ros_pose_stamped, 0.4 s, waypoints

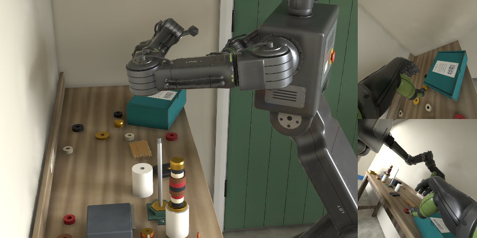R 330 -232 159, 2 78 -62, 21 61 77, 50, tips 15 14 124, 21 79 125, 4 80 125, -12 80 122, -28 81 109. L 507 -90 226, 17 -12 -98, -80 56 -21, 50, tips 15 -14 124, 21 -79 126, 4 -79 125, -13 -80 122, -28 -82 109. Base. Camera -233 1525 933, 33 -83 -45, -93 -37 0
right_pose: {position: {x: 0.3304, y: -0.2323, z: 0.1592}, orientation: {x: -0.100, y: -0.895, z: -0.433, w: 0.039}}
right_gripper: {position: 0.0501}
right_thumb: {thumb_x: 0.0150, thumb_y: 0.0143, thumb_z: 0.1244}
right_index: {index_x: 0.0215, index_y: 0.0790, index_z: 0.1252}
right_middle: {middle_x: 0.0036, middle_y: 0.0798, middle_z: 0.1251}
right_ring: {ring_x: -0.0125, ring_y: 0.0797, ring_z: 0.1218}
right_little: {little_x: -0.0277, little_y: 0.0814, little_z: 0.1090}
left_pose: {position: {x: 0.5072, y: -0.0900, z: 0.2257}, orientation: {x: -0.462, y: 0.881, z: -0.092, w: 0.048}}
left_gripper: {position: 0.0500}
left_thumb: {thumb_x: 0.0152, thumb_y: -0.0141, thumb_z: 0.1241}
left_index: {index_x: 0.0206, index_y: -0.0790, index_z: 0.1256}
left_middle: {middle_x: 0.0039, middle_y: -0.0792, middle_z: 0.1252}
left_ring: {ring_x: -0.0128, ring_y: -0.0797, ring_z: 0.1218}
left_little: {little_x: -0.0279, little_y: -0.0816, little_z: 0.1089}
base: {forward: 0.0000, left: 0.0000, turn_left: 0.000}

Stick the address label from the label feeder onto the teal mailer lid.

finished: true
